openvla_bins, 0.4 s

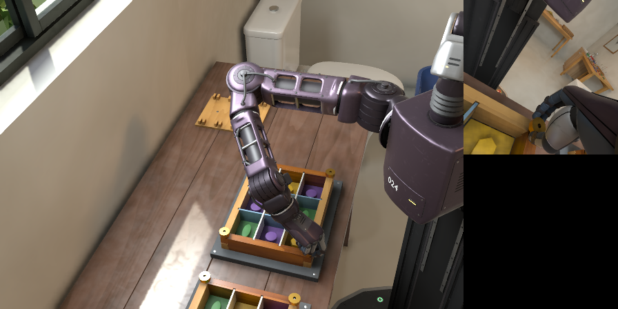R 178 217 1233, 7 74 67, 86 30 -42, 16, tips 11 25 104, 20 52 105, 6 55 105, -8 34 51, -18 33 46. Base. Camera 1076, -7 -74 -67

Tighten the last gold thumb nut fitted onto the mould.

127 129 128 129 138 136 4 128 128 128 128 128 128 128 128 128 128 129 126 128 129 127 128 128 128
